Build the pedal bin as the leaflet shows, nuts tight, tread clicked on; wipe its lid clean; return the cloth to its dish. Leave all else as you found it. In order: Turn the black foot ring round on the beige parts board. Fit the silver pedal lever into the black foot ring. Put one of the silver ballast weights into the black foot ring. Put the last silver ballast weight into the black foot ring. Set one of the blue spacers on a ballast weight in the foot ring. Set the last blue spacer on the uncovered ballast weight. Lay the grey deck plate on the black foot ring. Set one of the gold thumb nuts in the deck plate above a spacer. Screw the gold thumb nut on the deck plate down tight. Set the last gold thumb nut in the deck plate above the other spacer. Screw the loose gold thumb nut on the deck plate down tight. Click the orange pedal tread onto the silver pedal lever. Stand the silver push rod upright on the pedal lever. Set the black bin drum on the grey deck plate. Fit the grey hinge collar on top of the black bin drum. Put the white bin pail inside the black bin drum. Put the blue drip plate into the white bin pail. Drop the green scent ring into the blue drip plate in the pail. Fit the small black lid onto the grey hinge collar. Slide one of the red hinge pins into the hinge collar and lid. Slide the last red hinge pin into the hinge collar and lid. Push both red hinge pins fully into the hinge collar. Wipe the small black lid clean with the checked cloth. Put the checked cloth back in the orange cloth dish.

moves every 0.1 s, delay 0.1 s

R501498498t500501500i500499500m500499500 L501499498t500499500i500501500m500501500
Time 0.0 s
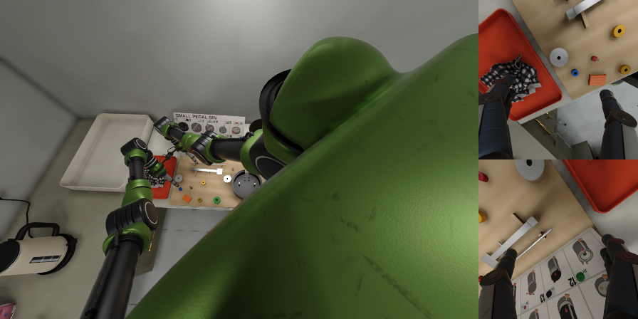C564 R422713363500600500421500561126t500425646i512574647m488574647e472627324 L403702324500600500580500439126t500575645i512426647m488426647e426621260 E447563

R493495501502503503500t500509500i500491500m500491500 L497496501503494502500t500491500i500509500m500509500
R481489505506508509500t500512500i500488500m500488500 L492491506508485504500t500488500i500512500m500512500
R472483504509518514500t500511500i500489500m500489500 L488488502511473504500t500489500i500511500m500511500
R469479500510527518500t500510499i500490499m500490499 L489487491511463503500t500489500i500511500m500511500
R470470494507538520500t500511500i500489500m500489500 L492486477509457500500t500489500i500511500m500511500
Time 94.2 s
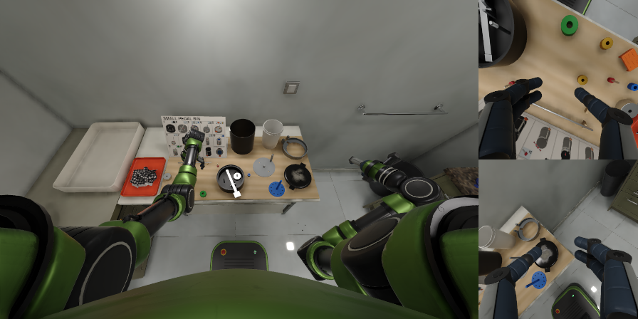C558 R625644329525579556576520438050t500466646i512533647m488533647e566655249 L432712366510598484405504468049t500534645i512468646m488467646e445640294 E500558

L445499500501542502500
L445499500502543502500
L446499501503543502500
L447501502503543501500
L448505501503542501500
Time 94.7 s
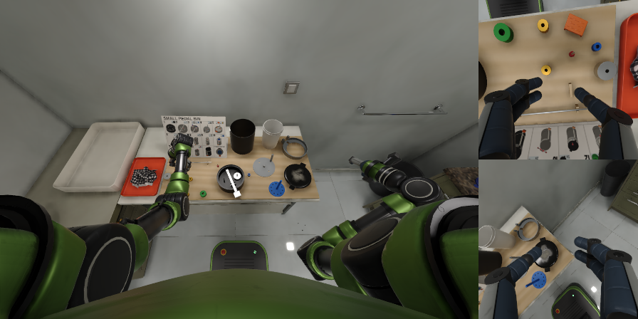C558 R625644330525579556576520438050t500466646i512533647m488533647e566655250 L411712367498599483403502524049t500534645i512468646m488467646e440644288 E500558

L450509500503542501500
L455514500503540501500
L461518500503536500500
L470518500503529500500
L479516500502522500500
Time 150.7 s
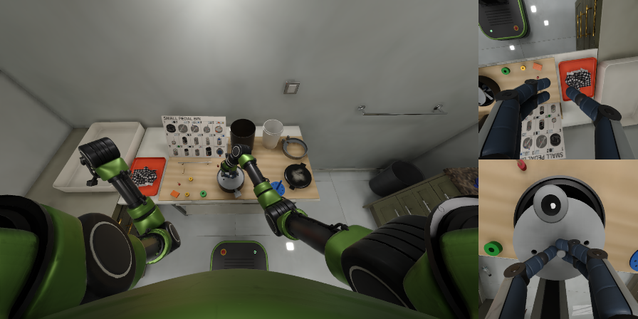C558 R487714355502600501596498528000t500491645i512504645m488511647e539647280 L376652323493600506402492520024t500521646i512480646m488480646e434653261 E500558

R498511511501496499500m500487494
R500511505
R501509501
hold
hold
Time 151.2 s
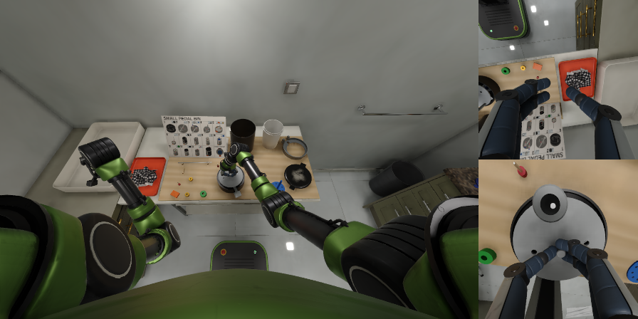C558 R486718359504600502595496532000t500490645i512504645m488511647e536643286 L376652323493600506402492520024t500521646i512480646m488480646e434653261 E500558

hold
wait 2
R501501498
R501504498
R501506498
R500507499
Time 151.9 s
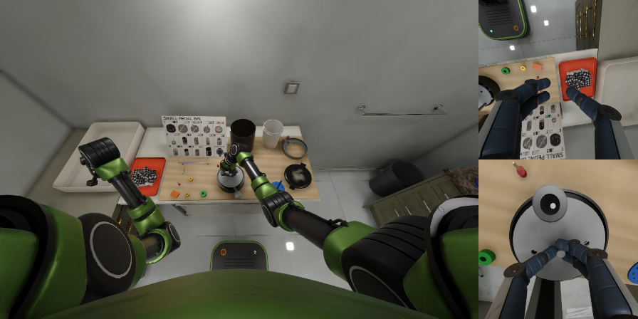C558 R486719359504600502595496532000t500490645i512504645m488511647e536643286 L376652323493600506402492520024t500521646i512480646m488480646e434653261 E500558

R500507499
R500507499
R501507499
R501507499
R501507499
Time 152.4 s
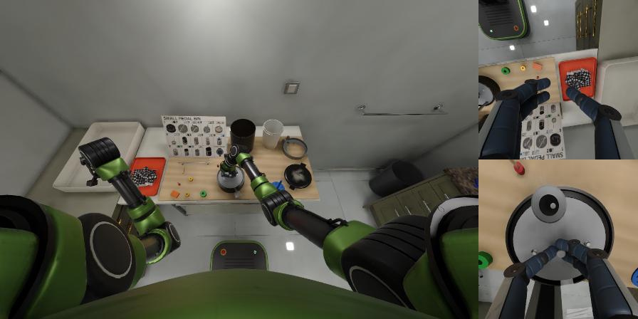C558 R486722359504600502595496532000t500490645i512504645m488511647e536642287 L376652323493600506402492520024t500521646i512480646m488480646e434653261 E500558

R501506499i500502501
Ri500501501m500486494
R502503498t500508496m500485493
R501499499t500509496i500498500m500484493
hold
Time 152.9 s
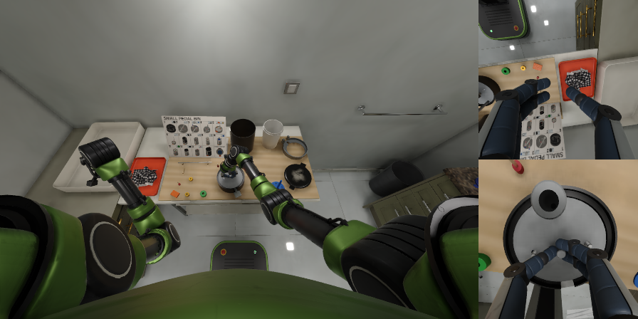C558 R486724359504600502595496532000t500491644i512505645m488511647e535642289 L376652323493600506402492520024t500521646i512480646m488480646e434653261 E500558

hold
Ri500499499
hold
hold
Rt500505498m500492497
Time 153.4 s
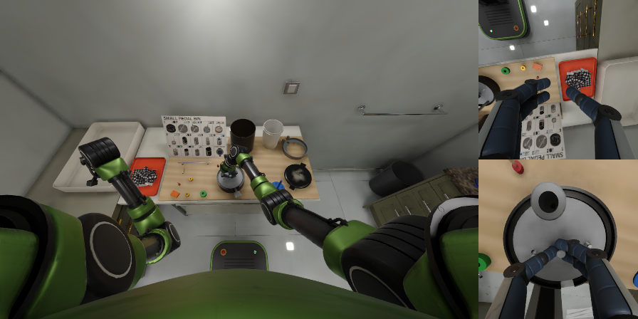C558 R486723359504600502595496532000t500491644i512504645m488511646e535642288 L376652323493600506402492520024t500521646i512480646m488480646e434653261 E500558

Rt500499500i500500501m500499500
Rt500498500i500501500m500501500
Rt500497500i500503500m500502500
Rt500497500i500504500m500504500
Rt500492501i500514501m500508500
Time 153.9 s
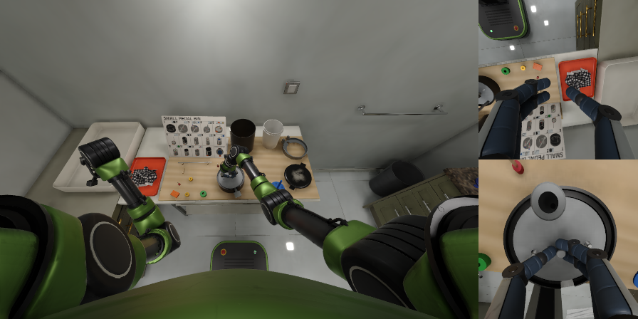C558 R486723359504600502595496532003t500489645i512505645m488513647e535642288 L376652323493600506402492520024t500521646i512480646m488480646e434653261 E500558

Ri500517501m500510499
R502499499t500493500i500518501m500509499
Rt500496500i500508501m500503500
Ri500501500m500498500
Ri500497500
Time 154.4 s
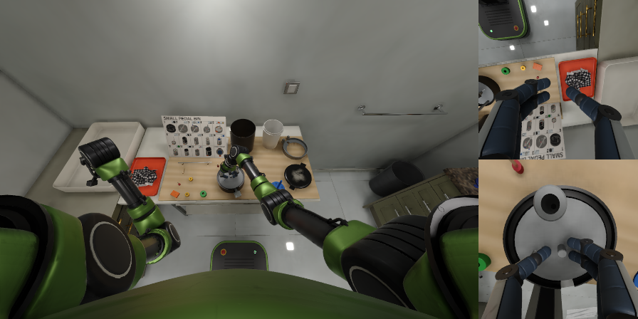C558 R486724359504600502595496532026t500480645i512523646m488523646e535642288 L376652323493600506402492520024t500521646i512480646m488480646e434653261 E500558

hold
hold
hold
R501492499
R501484499
R501474498
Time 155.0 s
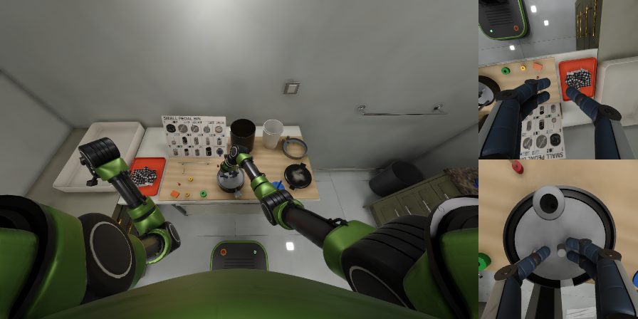C558 R486723359504600502595496532024t500479645i512520646m488520646e536642288 L376652323493600506402492520024t500521646i512480646m488480646e434653261 E500558

R501466498
R501460498
R503458498
R511460496501503500500
R521464494501506501500
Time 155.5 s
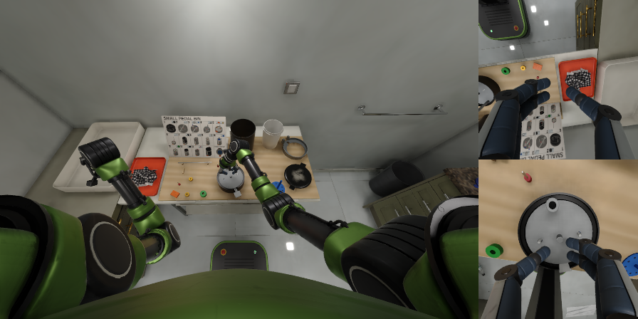C558 R486709359504600502595496532024t500479645i512520646m488520646e537644285 L376652323493600506402492520024t500521646i512480646m488480646e434653261 E500558

R536469490502510502500
R549472487502514502500
R563473483503518503500
R573471481504521504500
R580470478505523504500
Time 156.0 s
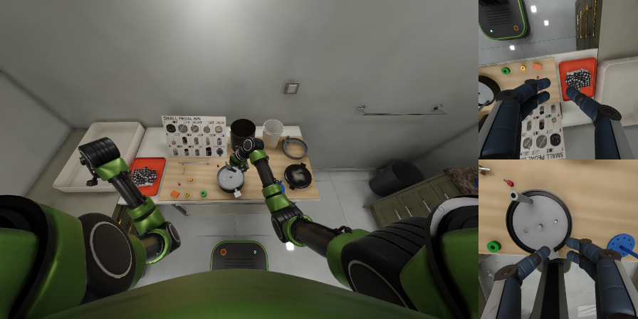C558 R502697355501600505599498516024t500479645i512520646m488520646e545650275 L376652323494600506402493520024t500521646i512480646m488480646e434653261 E500558

R583469477505524504500
R585468477505525504500
R585468477505525504500
R585468477505526504500
R585468477505526503500
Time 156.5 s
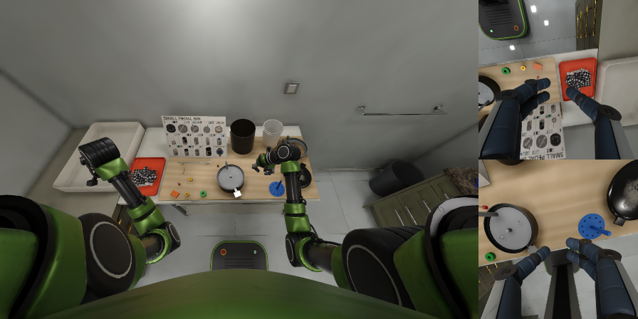C558 R534685347497599512598505483024t500479645i512520646m488520646e555655256 L376652323494600506402492520024t500521646i512480646m488480646e433653261 E500558

R585468477505525502500
R585468478505525502500
R586468478506525501500
R585468477506526500500
R586468477507526499500
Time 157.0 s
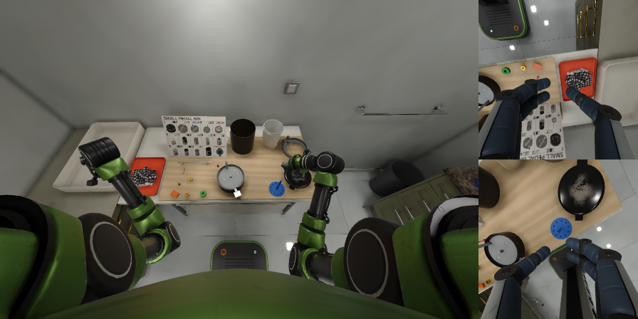C558 R567673339498598520587511452024t500479645i512520646m488520646e556656246 L376652323493600506402492520024t500521646i512480646m488480646e433653261 E500558

R585468477506525499500
R585468478506525499500
R584469478506525499500
R580470479506524499500
R574473480506522499500
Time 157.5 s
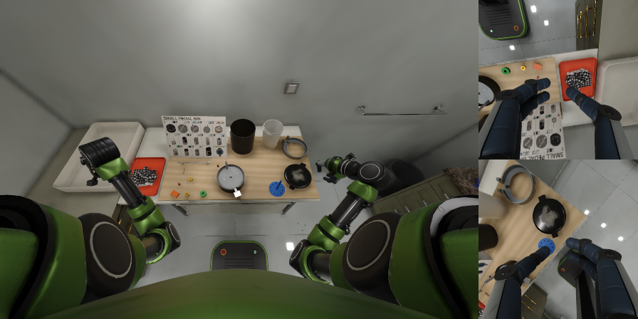C558 R599660331507596528566517427024t500479645i512520646m488520646e558656247 L376652323493600506402492520024t500521646i512480646m488480646e433653262 E500558

R564476483505519499500
R554480486504516499500
R540485489503512500500
R529489492502509500500
R517493495
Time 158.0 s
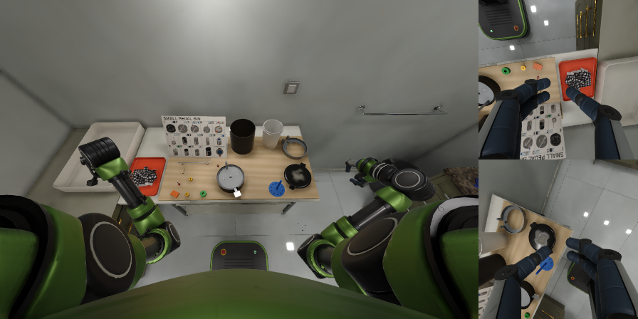C558 R622652325513594531548522415024t500479645i512520646m488520646e566655252 L376652323493600506402492520024t500521646i512480646m488480646e433653262 E500558

hold
hold
hold
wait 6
R499500498 B500496500
B501485501
